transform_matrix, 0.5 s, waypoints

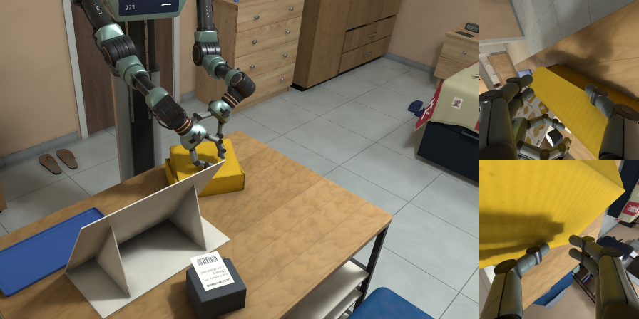R 674 15 116, 24 59 -77, -15 81 57, 30, tips 0 -24 145, 12 23 146, -12 23 146. L 529 27 120, 10 -73 -68, 13 69 -72, 81, tips 0 50 145, 12 -48 147, -12 -48 146. Base. Camera 1782 -558 955, -71 43 -56, 47 88 7
right matrix: -0.959 -0.149 0.242 0.674 0.022 0.810 0.587 0.015 -0.283 0.568 -0.773 0.116; gripper: 0.030; thumb: 0.000 -0.024 0.145; index: 0.012 0.023 0.146; middle: -0.012 0.023 0.146
left matrix: -0.987 0.129 0.098 0.529 0.018 0.686 -0.728 0.027 -0.161 -0.716 -0.679 0.120; gripper: 0.081; thumb: 0.000 0.050 0.145; index: 0.012 -0.048 0.147; middle: -0.012 -0.048 0.146
base: 0.000 0.000 0.000

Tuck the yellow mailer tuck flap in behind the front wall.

right matrix: -0.968 -0.132 0.215 0.667 0.022 0.805 0.593 0.017 -0.252 0.579 -0.776 0.103; gripper: 0.039; thumb: 0.000 -0.033 0.147; middle: -0.012 0.024 0.146
left matrix: -0.998 0.061 0.020 0.550 0.027 0.690 -0.724 0.026 -0.058 -0.722 -0.690 0.129; gripper: 0.066; thumb: 0.000 0.045 0.145
